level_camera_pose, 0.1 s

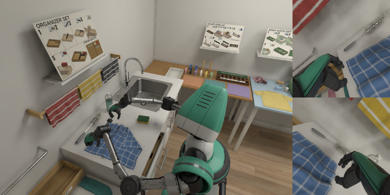R -231 907 978, -3 100 1, -94 -3 35, 33, tips 15 23 124, 23 71 125, 6 71 125, -10 40 66, -22 39 59. L -332 914 721, -2 100 0, 94 2 -33, 33, tips 15 -23 124, 24 -71 125, 6 -71 125, -10 -40 66, -22 -39 59. Base. Camera 1164, 1 59 81, 100 -1 0
R442727494497600501406497535033t500500500i500500500m500500500r500500500l500500500 L417728430498600500594502467033t500500500i500500500m500500500r500500500l500500500 B500500500

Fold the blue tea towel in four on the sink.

R442727494497600501406497535034m500501500r499500500 Ll500501499 B514502501
